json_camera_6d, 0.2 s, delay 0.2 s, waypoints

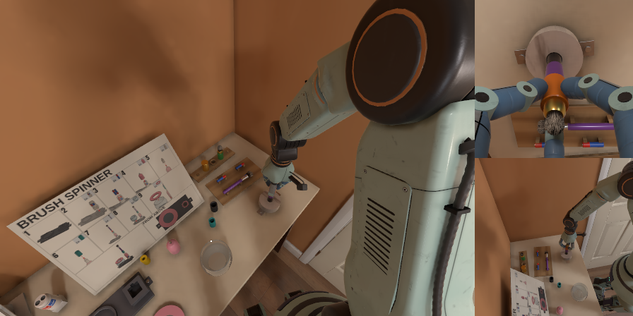R 123 99 710, 0 63 78, -99 12 -10, 16, tips 0 -15 146, 14 7 145, -15 9 146. Base. Camera 728, 0 -64 -77
{"arm": {"position": [0.123, 0.099, 0.710], "rotation": [0.157, 0.770, -0.619, -0.988, 0.121, -0.101], "gripper": 0.016, "thumb": [0.000, -0.015, 0.146], "index": [0.014, 0.007, 0.145], "middle": [-0.015, 0.009, 0.146]}, "base": [0.000, 0.000, 0.000]}

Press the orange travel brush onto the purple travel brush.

{"arm": {"position": [0.123, 0.095, 0.705], "rotation": [0.157, 0.770, -0.619, -0.988, 0.121, -0.101], "gripper": 0.001, "thumb": [0.000, 0.004, 0.135], "index": [-0.009, -0.005, 0.130], "middle": [0.009, -0.006, 0.130]}, "base": [0.000, 0.000, 0.000]}
